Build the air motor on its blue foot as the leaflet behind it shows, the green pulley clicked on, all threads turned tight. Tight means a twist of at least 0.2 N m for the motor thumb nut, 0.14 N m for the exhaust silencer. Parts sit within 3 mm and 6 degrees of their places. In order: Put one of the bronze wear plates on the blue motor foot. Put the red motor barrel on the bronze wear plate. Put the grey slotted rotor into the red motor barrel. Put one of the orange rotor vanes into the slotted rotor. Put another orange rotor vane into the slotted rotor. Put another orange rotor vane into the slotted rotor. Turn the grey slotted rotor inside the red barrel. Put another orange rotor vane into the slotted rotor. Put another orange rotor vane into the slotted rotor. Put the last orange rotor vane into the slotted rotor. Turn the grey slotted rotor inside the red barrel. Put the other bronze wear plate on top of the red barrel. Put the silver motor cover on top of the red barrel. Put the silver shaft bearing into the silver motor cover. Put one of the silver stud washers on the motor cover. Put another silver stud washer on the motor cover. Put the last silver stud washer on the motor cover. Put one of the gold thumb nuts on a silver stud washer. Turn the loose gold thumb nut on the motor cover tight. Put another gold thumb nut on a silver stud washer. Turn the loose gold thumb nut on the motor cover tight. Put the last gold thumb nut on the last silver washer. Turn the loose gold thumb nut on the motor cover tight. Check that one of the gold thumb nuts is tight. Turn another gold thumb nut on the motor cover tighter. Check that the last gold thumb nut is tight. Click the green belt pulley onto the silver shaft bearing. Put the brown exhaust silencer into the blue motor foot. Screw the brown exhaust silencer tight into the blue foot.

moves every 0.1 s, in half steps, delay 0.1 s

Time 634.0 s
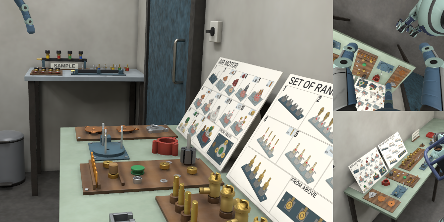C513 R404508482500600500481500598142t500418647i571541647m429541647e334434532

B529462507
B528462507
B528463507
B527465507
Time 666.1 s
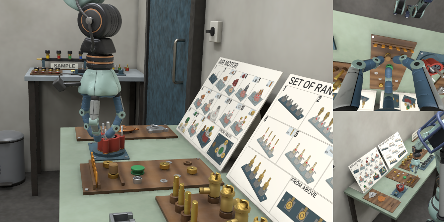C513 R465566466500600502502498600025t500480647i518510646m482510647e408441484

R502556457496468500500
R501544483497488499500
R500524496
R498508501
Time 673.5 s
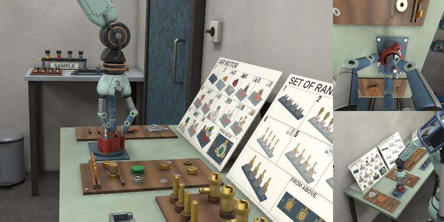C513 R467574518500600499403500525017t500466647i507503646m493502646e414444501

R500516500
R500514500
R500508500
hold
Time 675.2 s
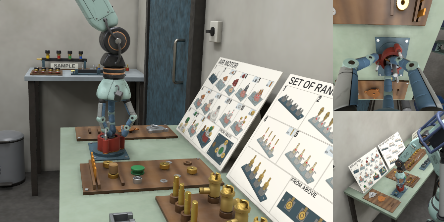C513 R466577518500600499403500525024t500466647i512505648m488505646e416446502

R502498499i499496497
R500480500i502502499
R500460500i504506501
R499446494i503506502
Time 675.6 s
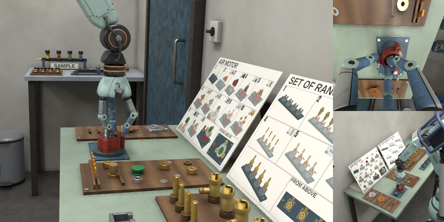C513 R467574518500600499403500525022t500466647i509500644m488505646e415445502

R500444484500502500500i502505502m501501500
R500456453500512500500
R496474420500526500500
R495486400500542500500
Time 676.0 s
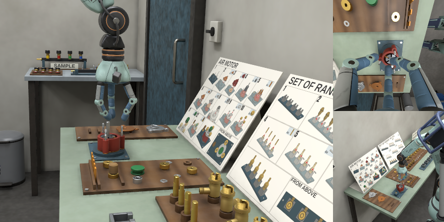C513 R466564511501600500405501531024t500466647i511506646m488506646e407441498

R496492390500558500500
R497496387500568500500
R494502384498574501500
R494514387498574501500
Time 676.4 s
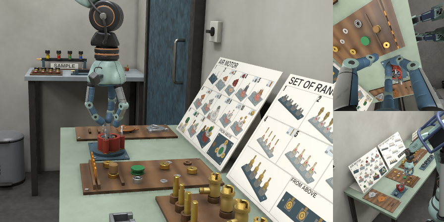C513 R465562487501600501428500570024t500466647i511506646m489506646e403439492

R495528393498568501500
R497546408498556501500
R496562425497542499500
R499560456497524499500
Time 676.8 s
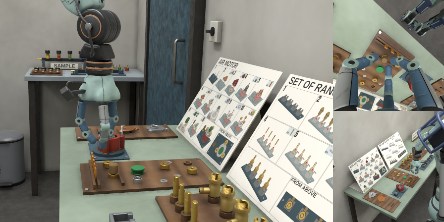C513 R464570465500600500467500594024t500466647i511506646m489506646e409441485

R498546482498510501500
R500526496
R500508500
R498502501499500498500
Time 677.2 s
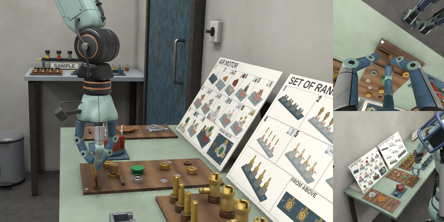C513 R464578461500600500475500597024t500466647i511506646m489506646e417445481

hold
hold
R498512501
R498524504
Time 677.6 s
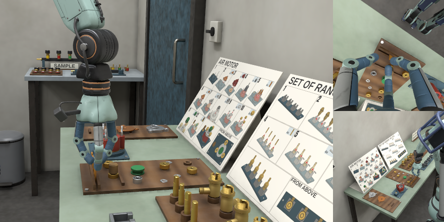C513 R464578462501600499475501597024t500466647i511506646m489506646e417445481

R498528504
R498524501
R497514499
R500506500
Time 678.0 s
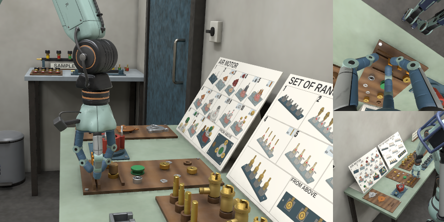C513 R463584462501600499475501597024t500466647i511506646m489506646e421447480

hold
hold
Ri494497499m506497499
hold
hold
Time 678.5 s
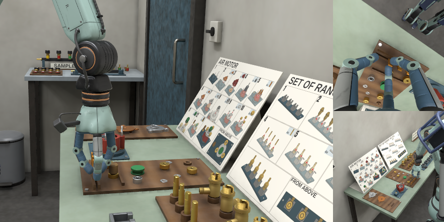C513 R464584462501600499475501597023t500466647i510506646m490506646e421448480

Ri495497499m505497499
Ri493497498m508497498
Ri490497496m509497498
Ri488497495m511498496
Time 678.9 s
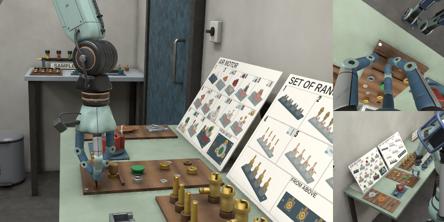C513 R464584462501600499475501597017t500466647i508503647m493503647e421448480

Ri487499493m512499494
Ri487500494m511501495
hold
R500500500
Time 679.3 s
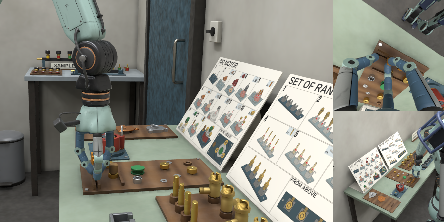C513 R464584462501600499475501597017t500466647i507502647m493502647e421448480

hold
R500498500
R500486500
R500468500
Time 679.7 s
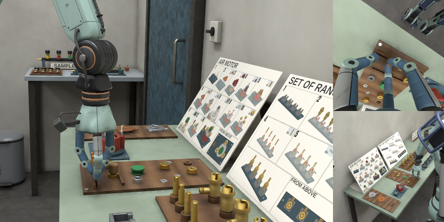C513 R464583462501600500475501597017t500466647i507503647m493503647e421448480

R500444504
R499426514
R501420539
R500422566502498499500
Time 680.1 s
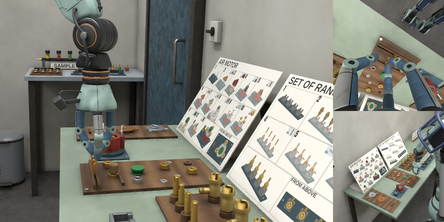C513 R463570464501600499475501597017t500466647i507503647m493503647e412442483

R500442589
R500466603503498498500
R500486608503496498500
R501496612503496498500
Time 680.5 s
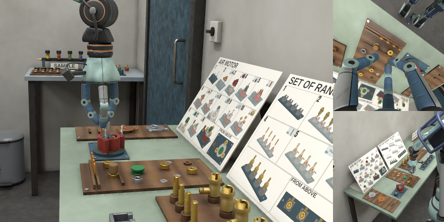C513 R464559484503600500473501596017t500466647i507503647m493503647e400438490

R501502612503498498500
R501504609503498498500
R501508593503498498500
R501514574
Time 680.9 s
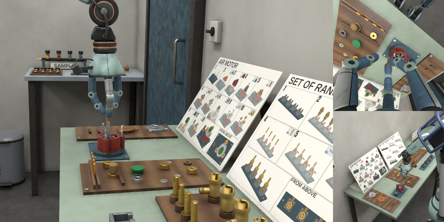C513 R464559508504600501471500596017t500466647i507503647m493503647e399437494

R502530541
R500546516
R500548504
R501540502
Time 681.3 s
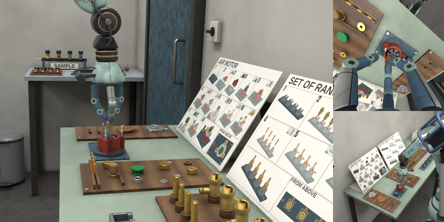C513 R464567515505600502471500596017t500466647i507503647m493503647e404439497

R500524500
hold
hold
hold
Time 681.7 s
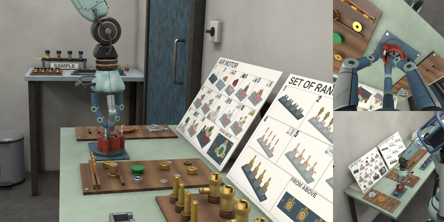C513 R464571515505600502471499596017t500466647i507503647m493503647e408441499

R499506498495504503500
R499512498491508505500
hold
R500502500498502501500
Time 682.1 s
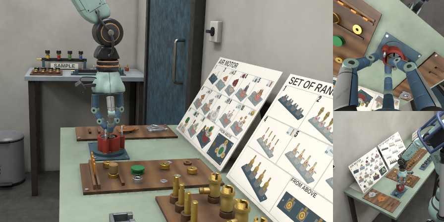C513 R464572515502600498474502597017t500466647i507503647m493503647e410442500

R499500498
hold
hold
R500502500
R500504500
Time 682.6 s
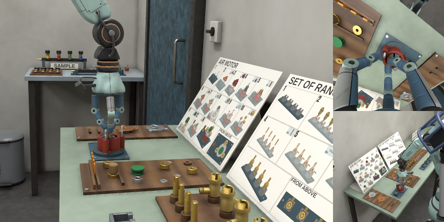C513 R464572515502600498475503597017t500466647i507503647m493503647e410442500

R500506500
R502508499
hold
R500502500
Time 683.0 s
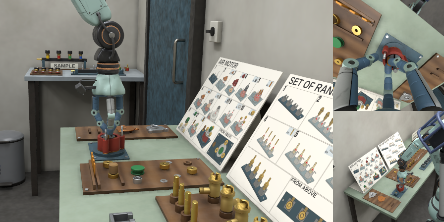C513 R464574515502600498475503597017t500466647i507503647m493503647e411443500

hold
hold
R500508500
R500516500
R500518500
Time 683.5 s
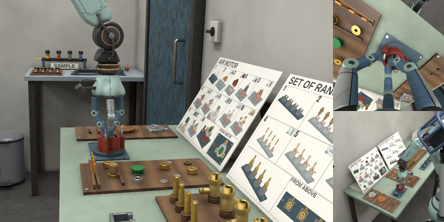C513 R464575515502600498475503597017t500466647i507503647m493503647e412443500

R500518500
hold
R500504500
hold
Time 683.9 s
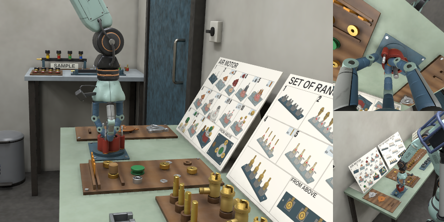C513 R464578515502600498475502597017t500466647i507503647m493503647e414445501

hold
Ri506503500m495503500
Rm494503500
Ri506503500m494503500
Ri506504500m494503501
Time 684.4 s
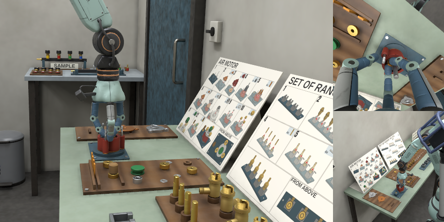C513 R464578515502600498475502597022t500466647i511505646m489505647e415445501

Ri506504500
Ri505503501m497502502
Ri499500501m500500502
Ri494496501m504498501
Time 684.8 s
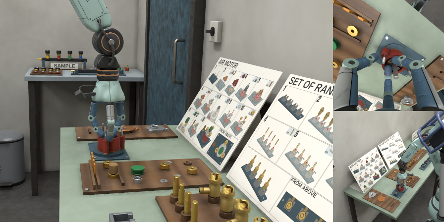C513 R464578515502600498475502597028t500466647i516509646m488506647e415445501

Ri495496501m506497500
hold
Ri492495498m503499499
Ri491495497m498501500
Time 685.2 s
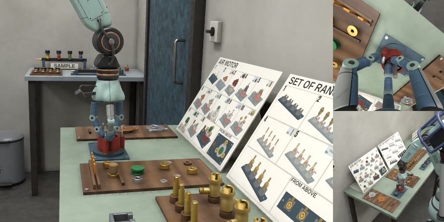C513 R463578515502600498475502597022t500466647i513506648m493503647e414445501

Ri490496495
R500490500i495500497m497501500
R500470500i501503499m496502501
R500454500i505503501m498502500
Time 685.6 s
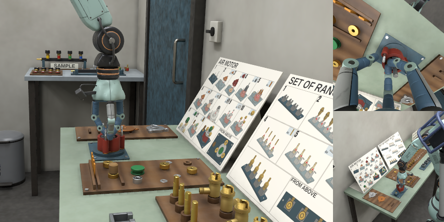C513 R464576515502600498475502597018t500466647i505503645m490505647e414444501

R500448500i506503502
R500456484
R499470461
R500484434m500501499
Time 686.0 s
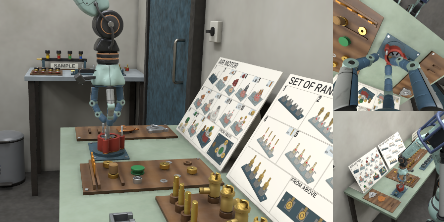C513 R464566512502600498475502597024t500466647i511506646m489506647e406440498

R498490412
R498496401
R497500396501500502500m499500500
R497508396
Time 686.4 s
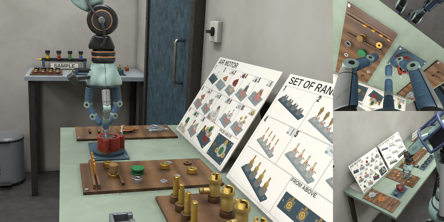C513 R463564493502600499475502597024t500466647i511506647m489507646e403439493

R498518398499500503500
R497534408
R497550427
R499554452
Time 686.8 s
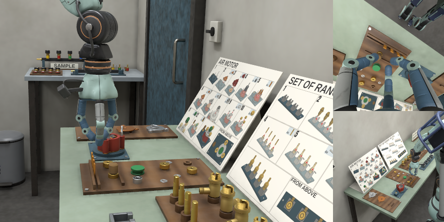C513 R463570473501600500475500597024t500466647i511506647m488507646e407440487

R500546477
R500528493
R500512500
hold
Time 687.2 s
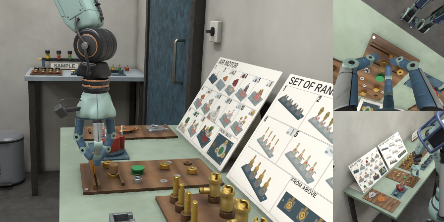C513 R463578468500600499475501597024t500466647i511507647m488507646e415444484

hold
R500502500
R497514502
R496524505
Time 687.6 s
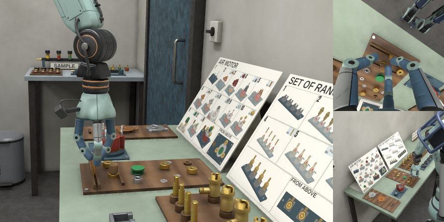C513 R462579468501600499475501597024t500466647i511506647m488507646e415444484

R498528504501502502500
R498524501
R500514500
hold
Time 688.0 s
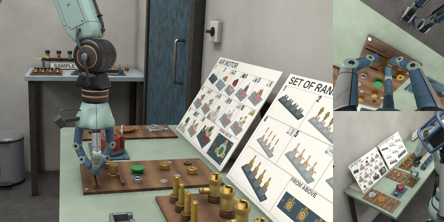C513 R462584469500600500475500597024t500466647i511507647m488507646e420447483

hold
Ri494497499m506496499
hold
Ri495497499
Ri495497498m506498498
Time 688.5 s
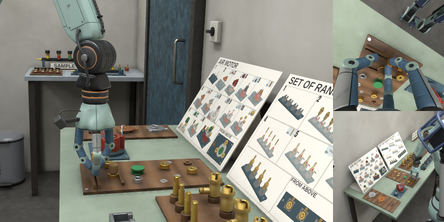C513 R462584469500600500475500597020t500466647i508505646m491504646e420447483

Ri493497497m508498497
Ri491497496m511498496
Ri489497495m512498495
Ri487498493m513499494
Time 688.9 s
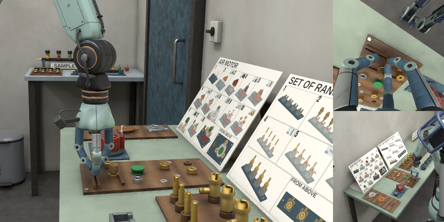C513 R462584469500600500475500597017t500466647i508503647m493503646e420447483

Ri485499493m514500493
hold
hold
R500486500
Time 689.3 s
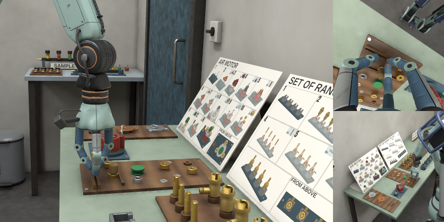C513 R462584469500600500475500597017t500466647i508503647m493503646e420447483

R500468500
R499448503500504500500
R499430510500510500500
R498420532500528500500
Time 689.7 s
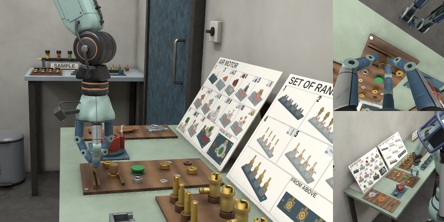C513 R462578469500600500477500597017t500466647i508503647m493503646e415444484

R498420555500546500500
R497438579500560500500
R497460595501570502500
R497482603503576501500
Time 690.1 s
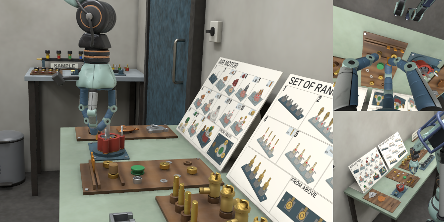C513 R461562480501600499507501600017t500466647i508503647m493503646e400438490

R497494605503574501500
R495502606503564501500
R495506604503552501500
R497510584503534501500
